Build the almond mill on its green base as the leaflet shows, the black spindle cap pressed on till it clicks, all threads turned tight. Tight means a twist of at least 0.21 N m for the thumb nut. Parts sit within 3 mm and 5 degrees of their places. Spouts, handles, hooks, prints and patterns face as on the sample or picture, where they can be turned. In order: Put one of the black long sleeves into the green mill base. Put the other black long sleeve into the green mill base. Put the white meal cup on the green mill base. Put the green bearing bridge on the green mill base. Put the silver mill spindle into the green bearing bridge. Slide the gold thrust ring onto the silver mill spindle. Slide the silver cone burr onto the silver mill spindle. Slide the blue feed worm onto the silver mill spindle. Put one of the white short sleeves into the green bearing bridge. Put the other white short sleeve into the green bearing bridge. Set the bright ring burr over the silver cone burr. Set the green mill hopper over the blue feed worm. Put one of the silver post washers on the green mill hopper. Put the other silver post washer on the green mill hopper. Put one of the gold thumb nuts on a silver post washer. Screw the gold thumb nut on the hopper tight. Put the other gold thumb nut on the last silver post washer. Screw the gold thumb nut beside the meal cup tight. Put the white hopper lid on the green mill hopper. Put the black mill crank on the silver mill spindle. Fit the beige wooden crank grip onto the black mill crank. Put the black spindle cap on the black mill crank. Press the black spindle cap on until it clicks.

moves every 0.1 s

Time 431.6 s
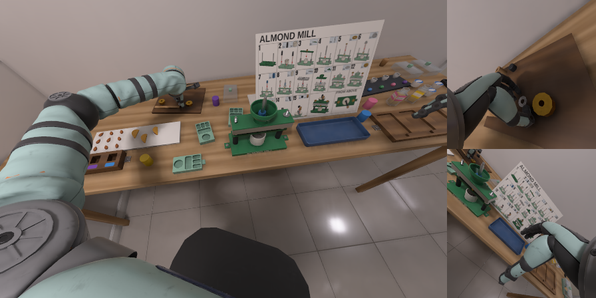C557 R598556292500600500489500599081t513490603i520588604m505589605e629519200 L445615391500600500555500416016t514480591i514440591m505463562e412554313 E517546

Li501505500
Li500505500
L501499498t500499500i500505500
Lt500499500i500505500
Lt500498500i500505500
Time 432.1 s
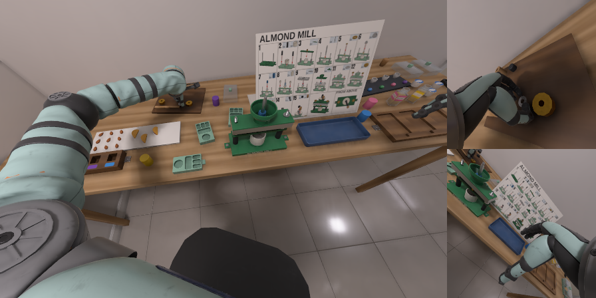C557 R598556292500600500489500599081t513490603i520588604m505589605e629519200 L445615391500600500555500416009t515476591i515445592m505463562e412554313 E517546

Lt500497500i501505500
Lt500497500i501505500
Lt500501499i500501499
Lt500498498i500503498m500500499
Lt500497497i500504497m500500497
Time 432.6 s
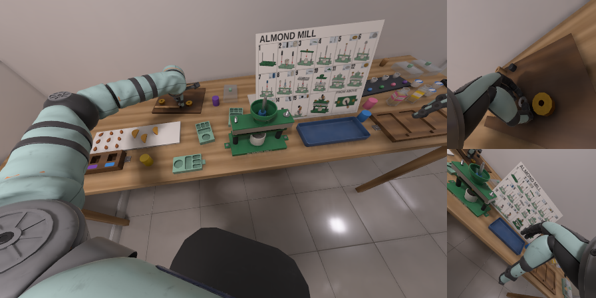C557 R598556292500600500489500599081t513490603i520588604m505589605e629519200 L445615391500600500555500416008t514476591i515448591m505463562e412554313 E517546

L499499499i501504498
Lt501495498m500500497
Li501505499m500500497
hold
Lm500500497
L500500499
